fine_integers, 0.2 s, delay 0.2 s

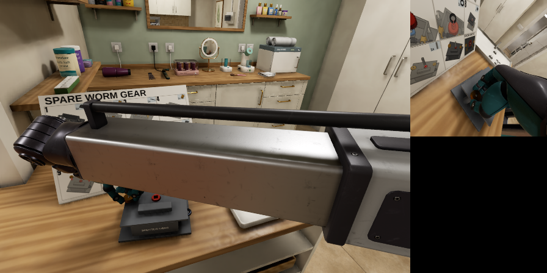R 320 674 907, 0 0 -100, 54 -84 0, 18, tips 14 29 122, 24 63 123, 6 62 123, -8 28 65, -17 31 57. Base. Camera -37 476 1297, 87 3 -50, 6 -100 4
32007,67350,90704,-30130,-8835,-10,1833,1447,2908,12164,2398,6326,12273,565,6157,12275,-785,2822,6524,-1680,3076,5682,0,0,0

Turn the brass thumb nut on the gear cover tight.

32039,67387,90768,-25585,-18263,50,2214,1466,2643,12183,2380,6571,12290,556,6344,12293,-792,2830,6510,-1610,3100,5802,1,1,0
